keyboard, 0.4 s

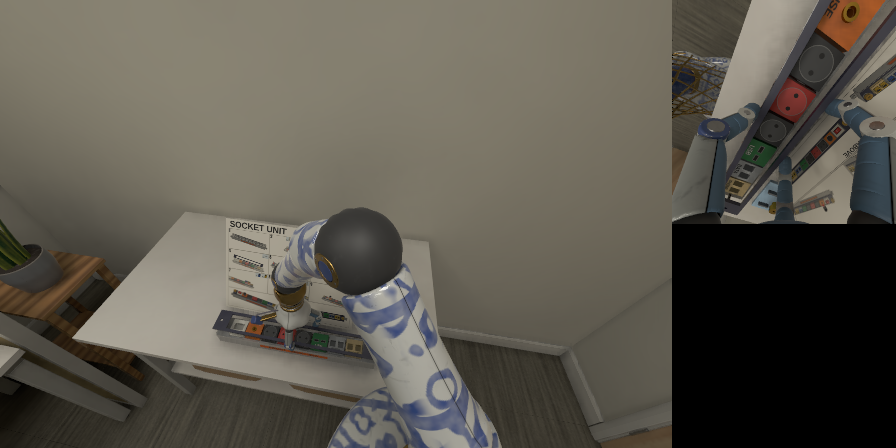R -113 735 341, -4 100 -2, 17 3 99, 87, tips 0 -39 152, 49 30 146, -49 30 147. Base. Camera 812, 0 69 73, 100 0 0

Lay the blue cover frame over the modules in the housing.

> f4 x15
